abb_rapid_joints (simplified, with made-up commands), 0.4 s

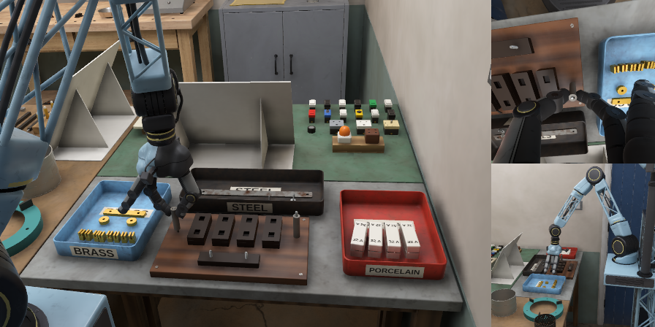R joints 41 29 38 128 -33 33 -62, 552 -75 67, 0 0 -100, 11 99 0, 8, tips 0 -17 175, 30 112 167, 0 14 176, -30 115 165. Torso joints 469. Camera -278 -450 686, 84 20 -50, 20 -98 -6
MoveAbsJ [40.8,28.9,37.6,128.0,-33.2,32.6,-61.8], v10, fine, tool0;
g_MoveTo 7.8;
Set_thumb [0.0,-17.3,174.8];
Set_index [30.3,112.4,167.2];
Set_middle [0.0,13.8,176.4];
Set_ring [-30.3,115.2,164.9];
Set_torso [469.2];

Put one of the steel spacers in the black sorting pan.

MoveAbsJ [45.4,24.6,42.7,127.0,-27.6,37.5,-66.6], v150, fine, tool0;
g_MoveTo 0.0;
Set_thumb [0.0,-0.7,167.6];
Set_index [30.3,106.0,171.4];
Set_middle [0.0,-11.1,164.6];
Set_ring [-30.3,107.4,170.3];
